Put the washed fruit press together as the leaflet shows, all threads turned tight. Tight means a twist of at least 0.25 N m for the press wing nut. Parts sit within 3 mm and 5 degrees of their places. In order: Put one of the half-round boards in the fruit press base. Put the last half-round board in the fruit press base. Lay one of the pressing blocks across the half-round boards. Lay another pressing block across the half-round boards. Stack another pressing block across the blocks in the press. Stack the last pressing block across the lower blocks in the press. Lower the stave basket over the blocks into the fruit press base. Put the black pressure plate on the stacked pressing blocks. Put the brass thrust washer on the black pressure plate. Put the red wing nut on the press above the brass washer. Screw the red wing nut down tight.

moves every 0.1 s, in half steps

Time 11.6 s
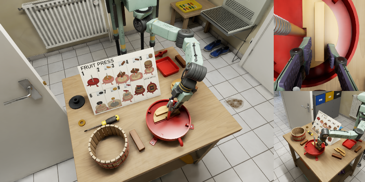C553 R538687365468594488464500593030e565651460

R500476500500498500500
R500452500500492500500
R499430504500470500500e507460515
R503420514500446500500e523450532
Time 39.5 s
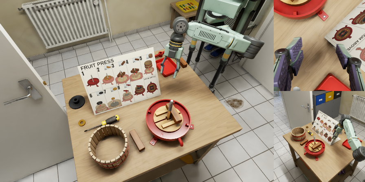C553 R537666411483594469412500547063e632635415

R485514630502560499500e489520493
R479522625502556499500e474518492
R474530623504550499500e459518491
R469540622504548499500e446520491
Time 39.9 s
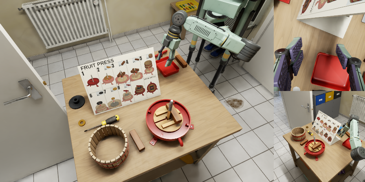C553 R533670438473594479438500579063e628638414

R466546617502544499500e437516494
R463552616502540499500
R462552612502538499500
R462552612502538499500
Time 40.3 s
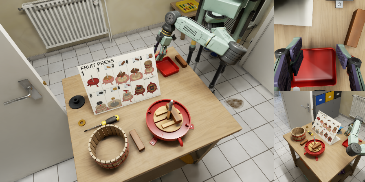C553 R525681463468594488466500594063e612641413

R467544597501534502500
R474538585503530501500e434510512
R480524559503520501500
R486512541500510500500
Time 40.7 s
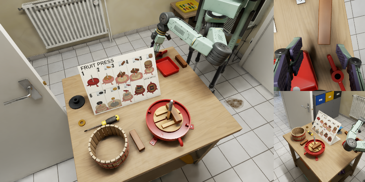C553 R519689481466594496486500599063e597643415

R494504519500504500500
R497500505
hold
hold
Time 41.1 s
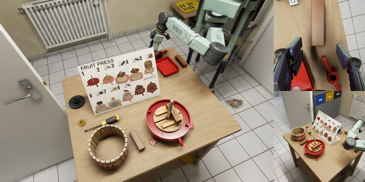C553 R518689484466594496488500599063e594643416

R494524496500500500491
R489550493501500502482
R484564495
R480564496
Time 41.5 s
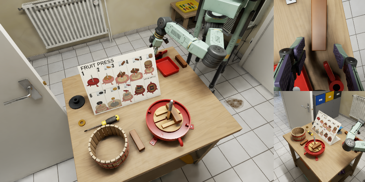C553 R516698483466594496488499599049e594649415

R482548498e490518501
R489532497500498500479
hold
R500500500500500500500
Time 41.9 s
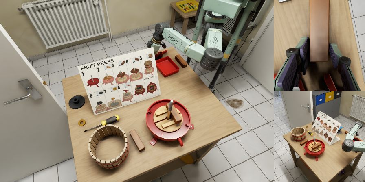C553 R513706482466594496487499599034e592652415

R500498500
hold
hold
hold
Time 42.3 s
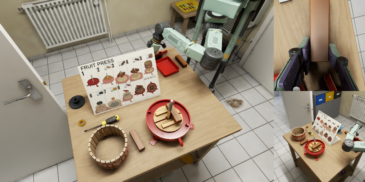C553 R513706482466594496487499599031e592652415

R502482499
R504464494
R518450477500498500500
R533442455500496500500
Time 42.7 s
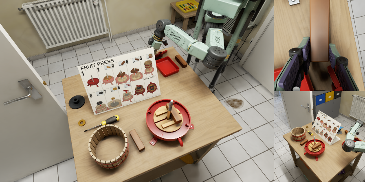C553 R515698479466594496486499599031e595649415

R549440431500494500500e591482482
R561444412500494500500e613488485
R564456401500494500500
R562464395499492498500
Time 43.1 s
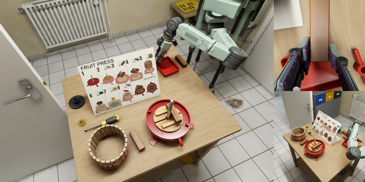C553 R528686460466594495482499598031e618648411

R554474402499492498500
R547482413497494499500e584516505
R533492440e559506507
R523496461500498500500e536508507
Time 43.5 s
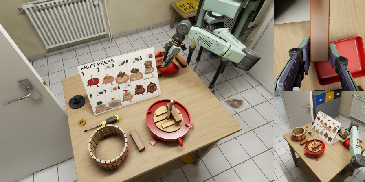C553 R537683443466594493478500598031e636651413

R512498479500498500500e516508503
Re504502501
hold
hold
hold
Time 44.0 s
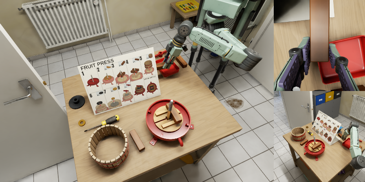C553 R538683442467594493478500598031e638652413

B501502496
B502507490
B503513483
B504518476
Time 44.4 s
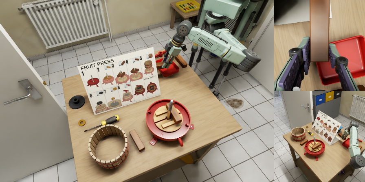C553 R537683443466594494481500598031e636652411

R500500500 B506523469
B507527463
B508531458
B509534453
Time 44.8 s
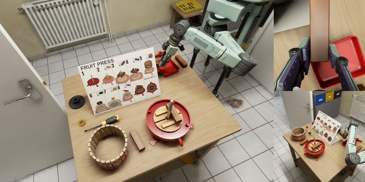C553 R533683447466594498493500600031e629652404

B511537449
B512539446
B511540445
B512542442
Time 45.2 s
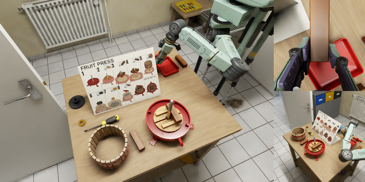C553 R528683454466594504510500600031e616652396

B512543442
B512542442
B512540444
B511539446
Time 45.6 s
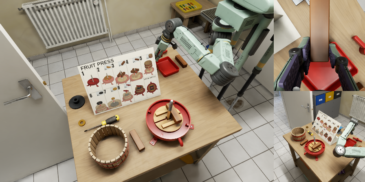C553 R524683461467594509527500596031e600652389

B510536451
B509534454
B508530458
B507527463
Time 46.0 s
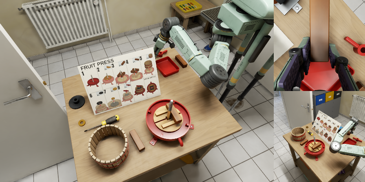C553 R522683467469594514539500592031e587652385

B506523469
B505518476
B503512483
B502507489
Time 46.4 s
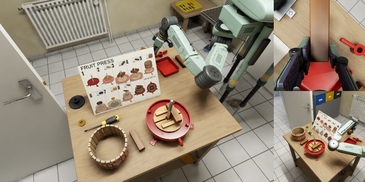C553 R521683470470594516546500589031e580652384

hold
B499502499
B498504498
B497507496
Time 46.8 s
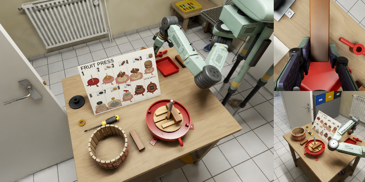C553 R522683471470594516546500589031e579652384

B496509494
B494511492
B493514490
B492517488
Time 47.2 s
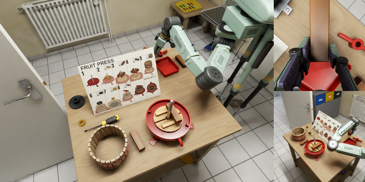C553 R525683470470594517548500587031e580652382

B491519486
B490520485
B489522484
B488525483
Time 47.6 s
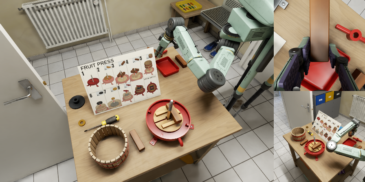C553 R531683469471594518553500585031e582652378

B487528481
B486529479
B486531478
B485533477
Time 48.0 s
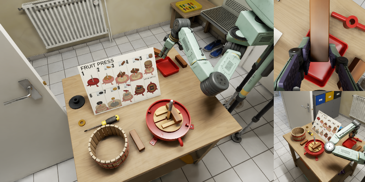C553 R539683466472594520558500582031e584652373

B484535475
B483536474
B482538473
B481539473
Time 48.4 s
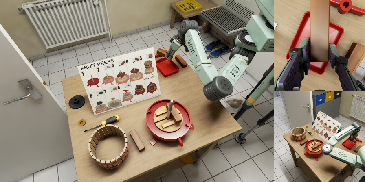C553 R549683462474594522564500577031e586652366

B481541472
B480542470
B480543469
B480544469
